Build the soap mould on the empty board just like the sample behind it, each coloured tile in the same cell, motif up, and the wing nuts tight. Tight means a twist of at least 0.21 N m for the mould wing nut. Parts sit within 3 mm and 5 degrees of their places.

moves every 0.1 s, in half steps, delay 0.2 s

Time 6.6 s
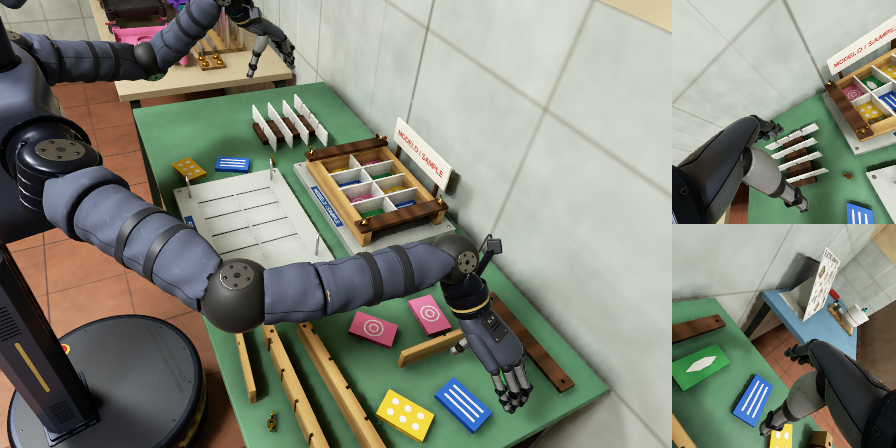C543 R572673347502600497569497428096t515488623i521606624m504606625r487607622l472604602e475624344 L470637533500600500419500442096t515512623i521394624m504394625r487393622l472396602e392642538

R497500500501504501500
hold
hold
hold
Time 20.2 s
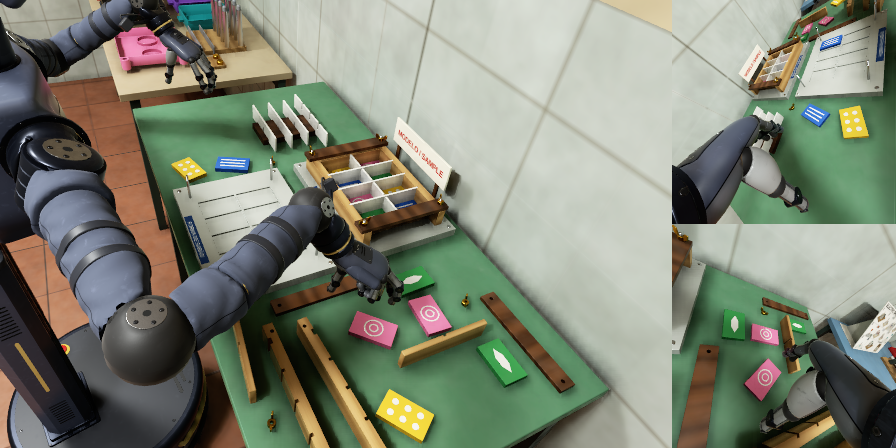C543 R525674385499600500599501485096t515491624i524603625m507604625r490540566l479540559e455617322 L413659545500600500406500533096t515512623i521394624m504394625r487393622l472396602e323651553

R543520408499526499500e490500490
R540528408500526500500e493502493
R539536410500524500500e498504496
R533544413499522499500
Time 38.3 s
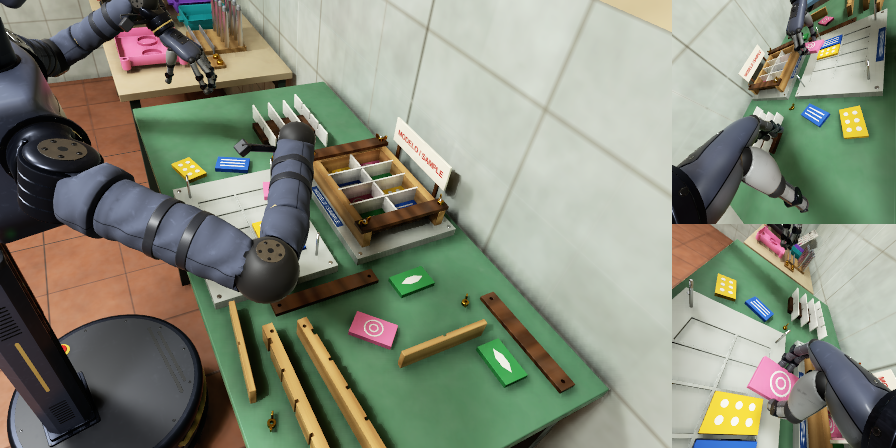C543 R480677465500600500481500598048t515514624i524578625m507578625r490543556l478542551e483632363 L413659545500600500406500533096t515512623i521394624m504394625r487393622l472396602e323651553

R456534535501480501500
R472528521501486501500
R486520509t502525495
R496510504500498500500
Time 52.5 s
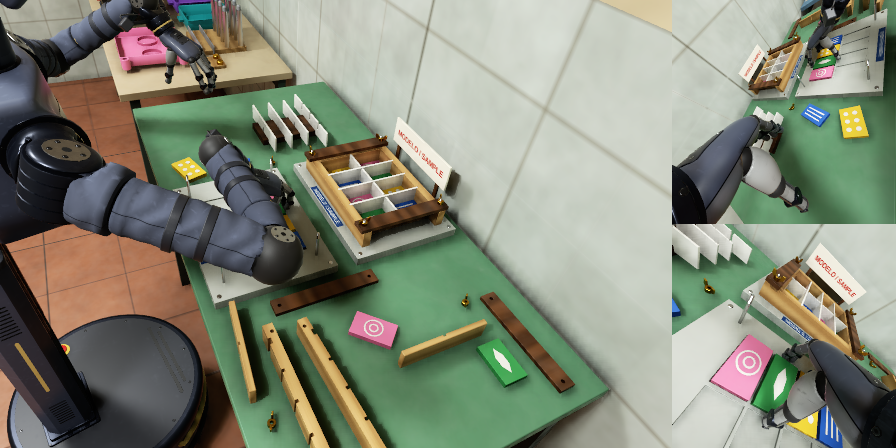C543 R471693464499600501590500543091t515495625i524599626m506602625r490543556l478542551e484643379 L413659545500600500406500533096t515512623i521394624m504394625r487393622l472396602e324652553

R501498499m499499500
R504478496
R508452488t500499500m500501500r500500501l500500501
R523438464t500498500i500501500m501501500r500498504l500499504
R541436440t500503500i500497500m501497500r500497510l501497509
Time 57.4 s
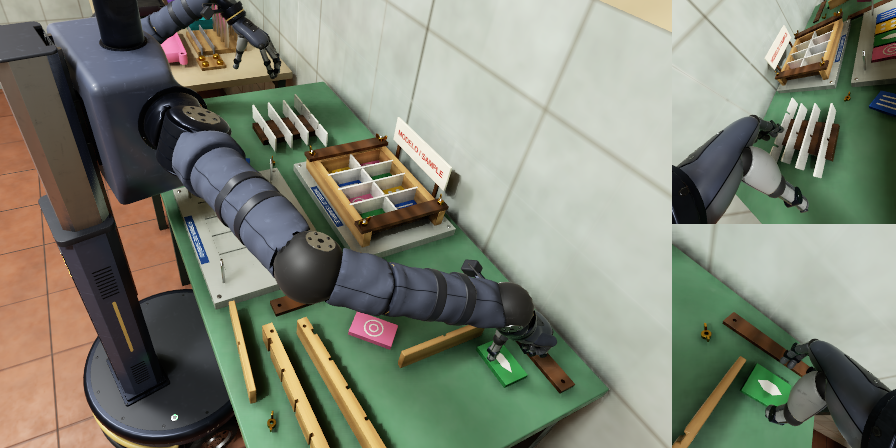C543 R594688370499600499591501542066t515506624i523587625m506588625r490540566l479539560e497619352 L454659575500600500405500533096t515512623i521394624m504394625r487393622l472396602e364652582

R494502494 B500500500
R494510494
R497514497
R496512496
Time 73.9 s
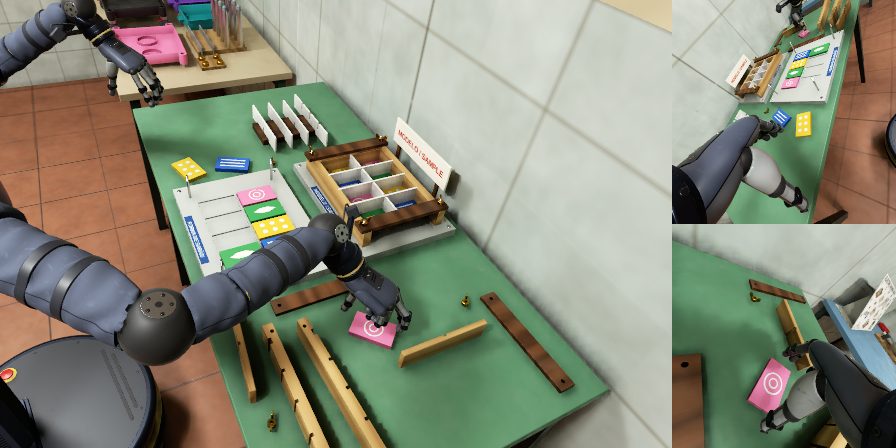C543 R532690386500600500595500468096t515491624i524604625m507603625r490540566l478539559e451630335 L383659524500600500405500533096t515512623i521394624m504394625r487393622l472396602e294652531

hold
R500500500
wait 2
R499516499
R500530497
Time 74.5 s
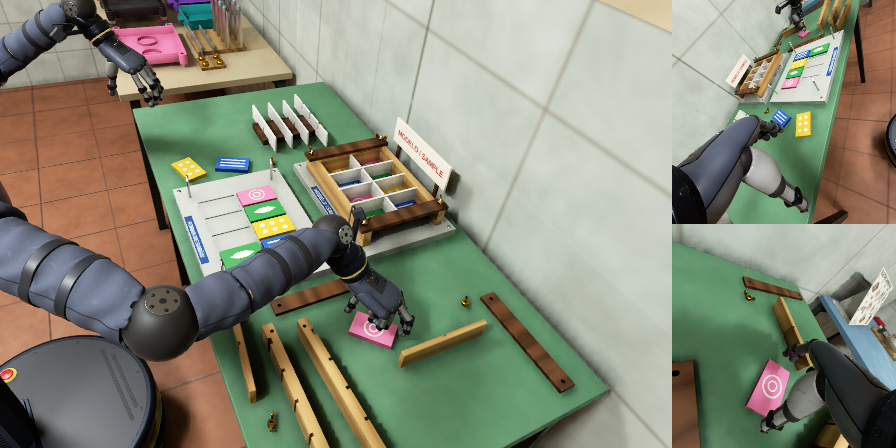C543 R533691385500600500593500464096t515491624i524604625m507603625r490540566l478539559e452631337 L383659524500600500405500533096t515512623i521394624m504394625r487393622l472396602e294652531

R500530497
R501524499
R500518500
R500510500
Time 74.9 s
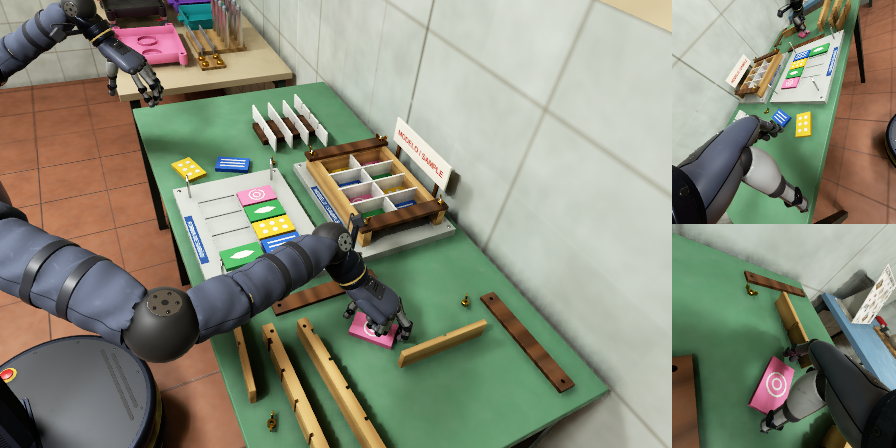C543 R533696385500600500593500464096t515491624i524604625m507603625r490540566l478539559e452633338 L383659524500600500405500533096t515512623i521394624m504394625r487393622l472396602e294652531

hold
hold
Rt500506501i500494501m500496500
Rt500507501i500489501m500490500
Ri500495500m500495500
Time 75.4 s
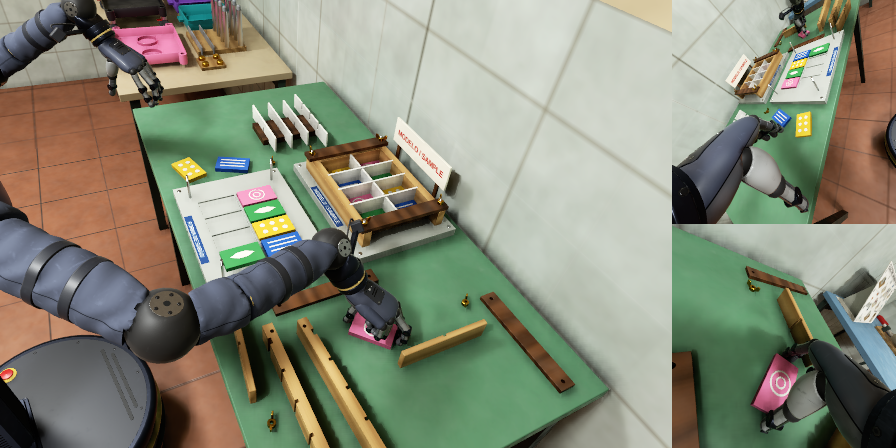C543 R533698385500600500593500464096t515491624i524604625m507603625r490540566l478539559e452634338 L383659524500600500405500533096t515512623i521394624m504394625r487393622l472396602e294652531

Rt500499500i500502500m500495500
Rt500508501i499499500
Rt500524502i499489502m500489500r500501498l500500498
Rt501540499i499481501m499482498r500500497l501500497
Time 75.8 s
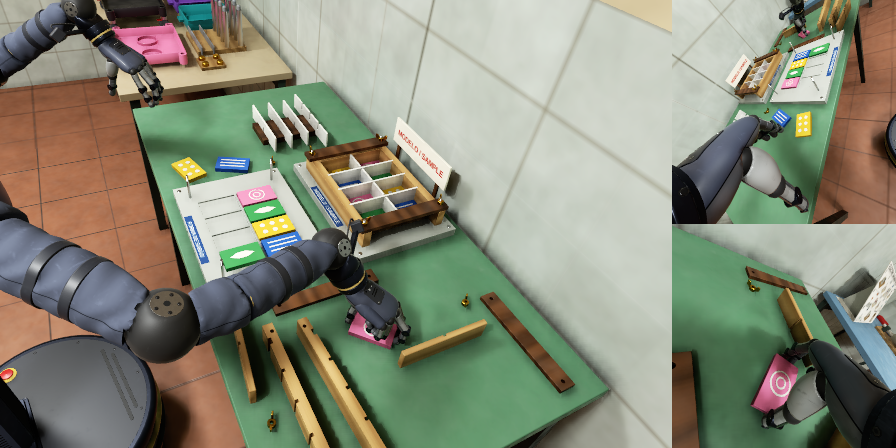C543 R533698385500600500593500464087t515495625i524598626m507596625r490540566l478539559e452634338 L383659524500600500405500533096t515512623i521394624m504394625r487393622l472396602e294652531

Rt502543497i499480501m499479498r500500497
Ri499480501m499478498r500500497l501501497
Rr500500497
Ri499480501m500478498r500500497l500500498
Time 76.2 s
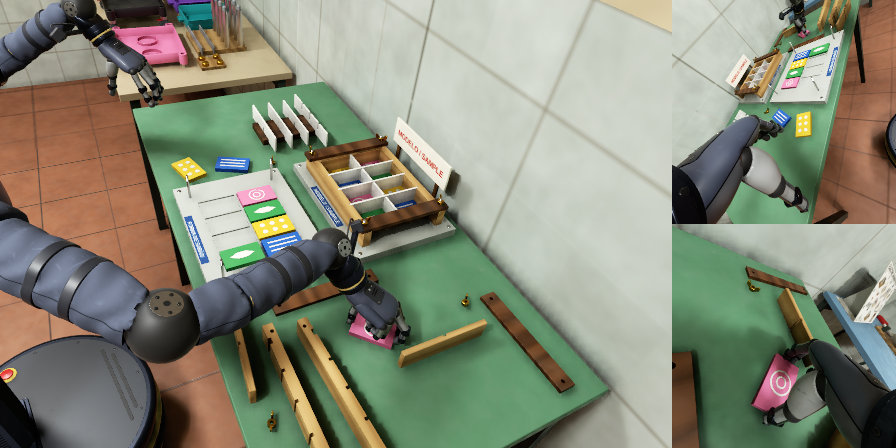C543 R533698385500600500593500464082t515499625i524595626m506596625r490540563l479539557e452634338 L383659524500600500405500533096t515512623i521394624m504394625r487393622l472396602e294652531

Rr500500497l500500498
hold
Rr500501497l500501498
R497494500
R497484500
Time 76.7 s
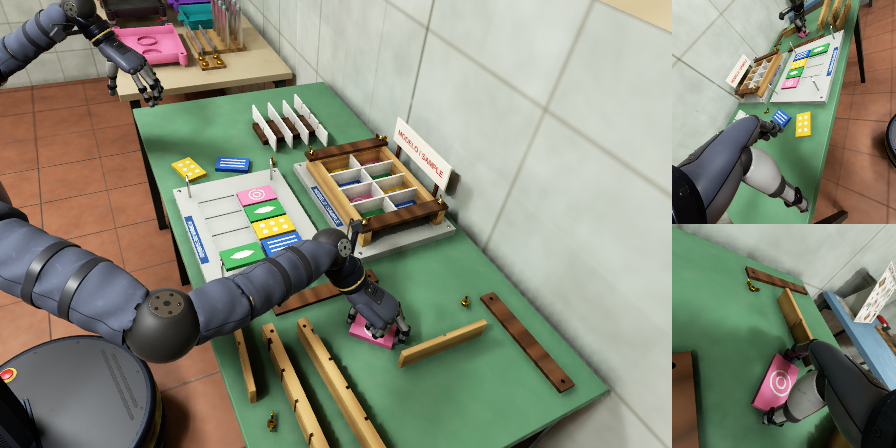C543 R533698385500600500593500464082t515499625i524595626m506595625r491540559l479540553e452634338 L383659524500600500405500533096t515512623i521394624m504394625r487393622l472396602e294652531

R493472504499498499500r499501499l500501499
R485466510499496499500
R469464521500492500500
R453464532501486501500
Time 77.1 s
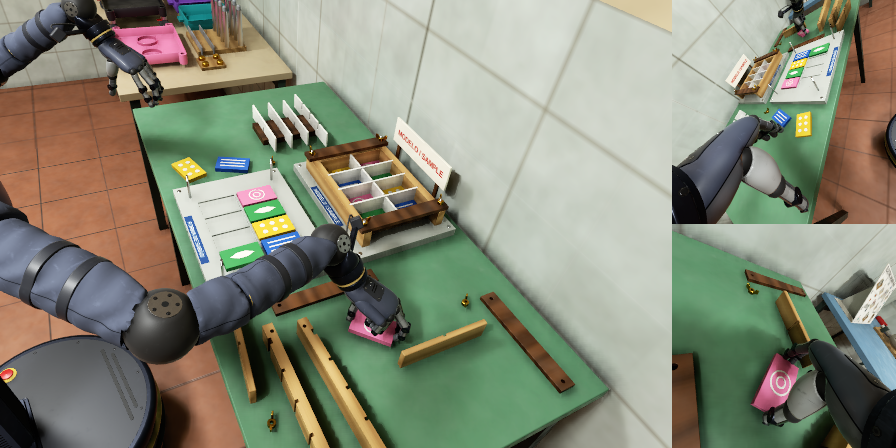C543 R532695385500600500594499465082t515499625i524595626m506595625r490541557l478541552e452633337 L383659524500600500405500533096t515512623i521394624m504394625r487393622l472396602e294652531

R436464544500480500500e494480478
R424466551500476500500t501541497r500501499
R418470554499476501500
R415472557500476503500
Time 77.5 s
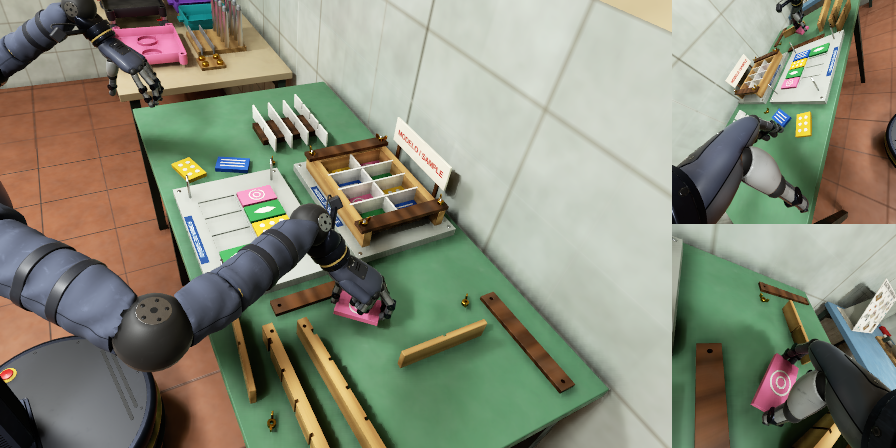C543 R522687392501600500597499475082t515499625i524595626m506595625r490542556l478542551e450630333 L383659524500600500405500533096t515512623i521394624m504394625r487393622l472396602e294652531

R415478557500476503500
R415486557500474500500
R414490559500474500500e504498510
R412492560500474503500e507498515
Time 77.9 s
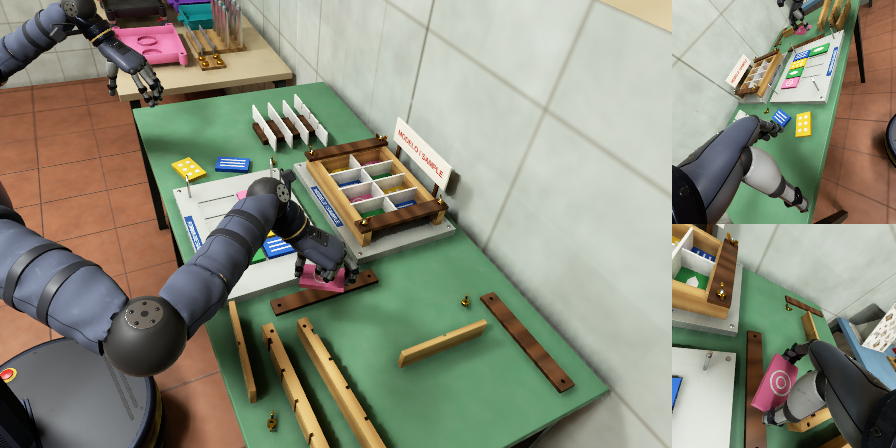C543 R504681405501600500600499493082t515499625i524595626m506595625r490543556l478542551e450628330 L383659524500600500405500533096t515512623i521394624m504394625r487393622l472396602e294652531

R414496559500474503500e509502520
R414502559501476501500e511508529
R414506559500476500500e512512534
R415512557499474501500e512516542
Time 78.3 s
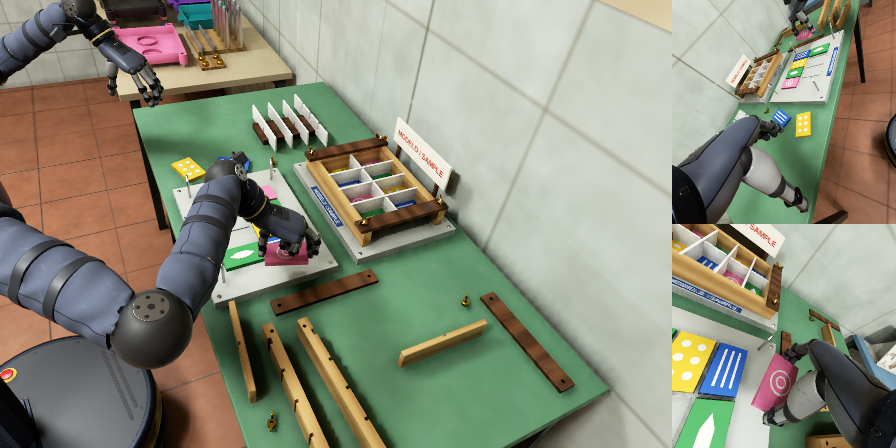C543 R485679418501600500599499513082t515499625i524595626m506595625r490543556l478542551e451628333 L383659524500600500405500533096t515512623i521394624m504394625r487393622l472396602e293652531

R415516557500474503500e512516545
R419518556501476501500e511516549
R435524546500480500500
R453530532500486500500
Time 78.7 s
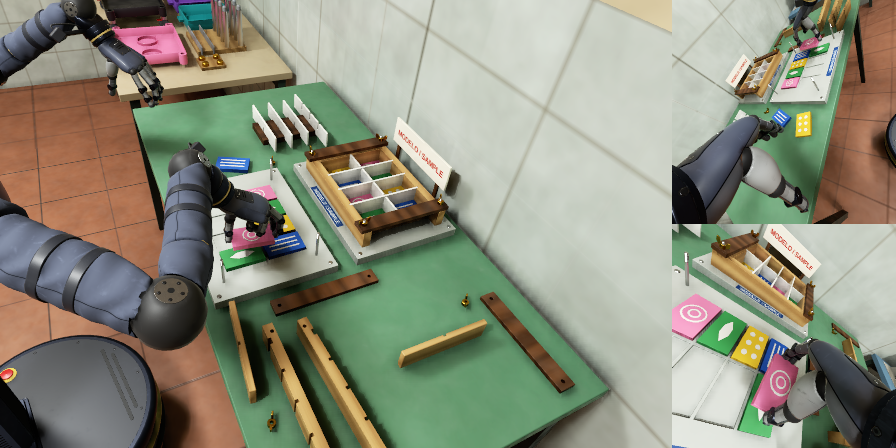C543 R465682431500600500595500532082t515499625i524595626m506595625r490543556l478542551e454632342 L383659524500600500405500533096t515512623i521394624m504394625r487393622l472396602e293652531

R472528518500492500500
R487522507501496501500
R496512502
hold
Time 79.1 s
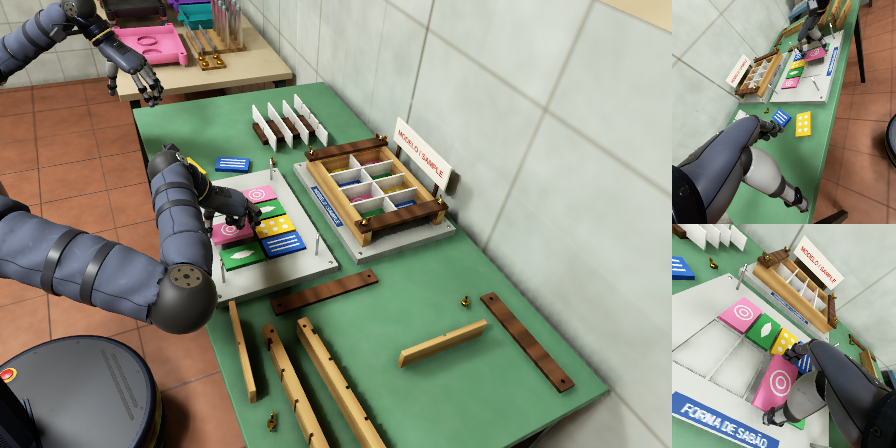C543 R455688439501600500591499542082t515499625i524595626m506595625r490543556l478542551e455636350 L383659524500600500405500533096t515512623i521394624m504394625r487393622l472396602e293652531

hold
hold
hold
R501506499
R501512496501502501500
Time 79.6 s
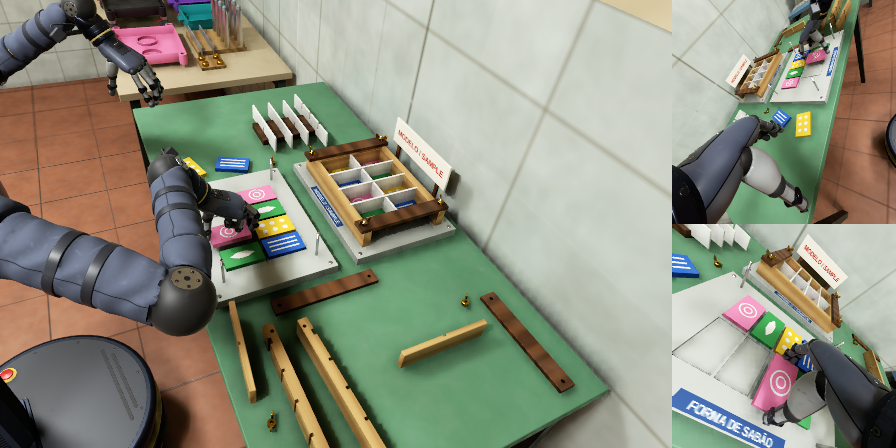C543 R454689439500600500590500543082t515499625i524595626m506595625r490543556l478542551e455637350 L383659524500600500405500533096t515512623i521394624m504394625r487393622l472396602e293652531

R500514497
R500510500501500501500
R500508500
R500506500t502531500i499485501m500483499
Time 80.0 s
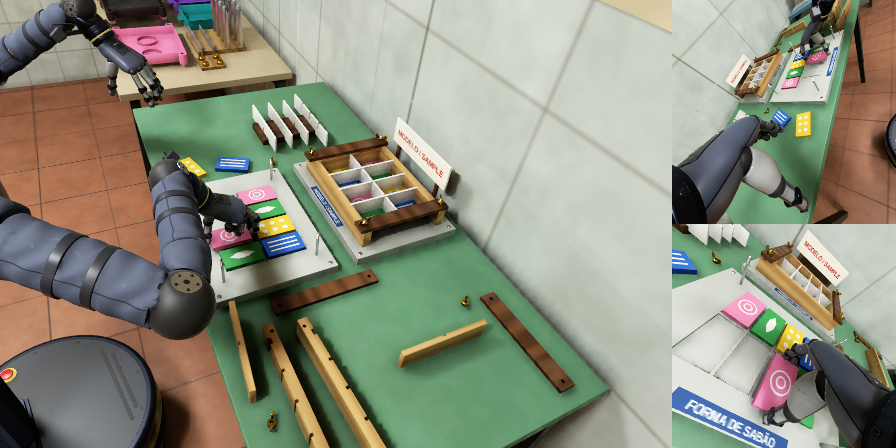C543 R454692438499600501591500542082t515499625i524595626m506595625r490543556l478542551e454638349 L383659524500600500405500533096t515512623i521394624m504394625r487393622l472396602e293652531

Rt500510501i500495501m500494500
Rt500499500i500501500m500501500
Rt500498500i500502500m500502500
Rt500498500i500502500m500503500
Rt500499500i500502500m500503500
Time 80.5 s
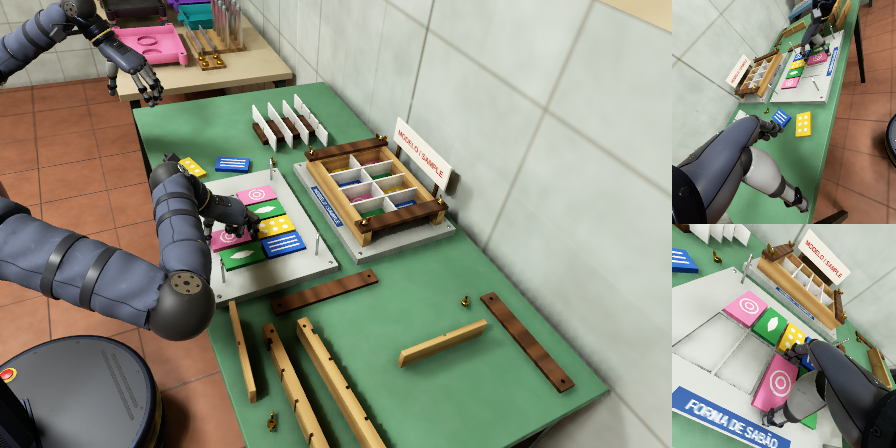C543 R454693439499600501591500542085t515497625i524596626m507596625r490543556l478542551e454638349 L383659524500600500405500533096t515512623i521394624m504394625r487393622l472396602e293652531

Ri500502500
Rt500499500i500502500m500503500r500500503l501498502
R500500500501500499500t500498500i500502500r500499503l501497503
R500496500504500490500t500498500r500498507l500498505
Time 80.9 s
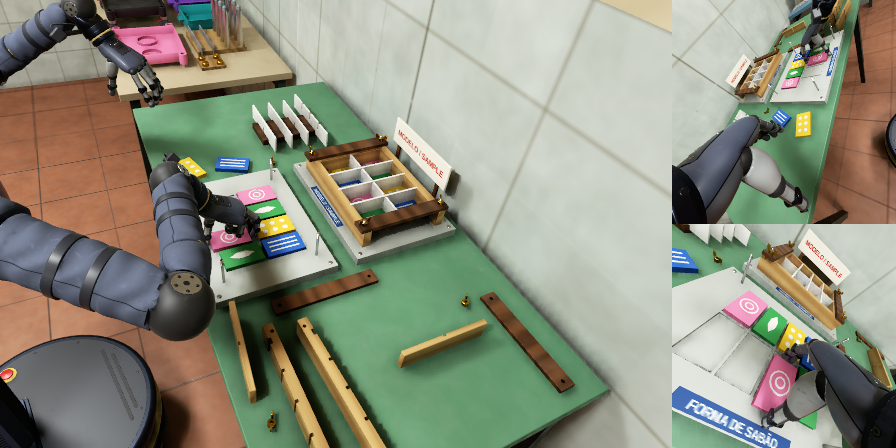C543 R454693439499600501591500542090t515495625i524599626m507600625r490543556l478542551e454638349 L383659524500600500405500533096t515512623i521394624m504394625r487393622l472396602e293652531

R501492499508500483500l500500504
R507492501507500487500t500499500r500499504
R516496507t500499500i500501500r500500502l501500502
R516500509r500500502l500500502
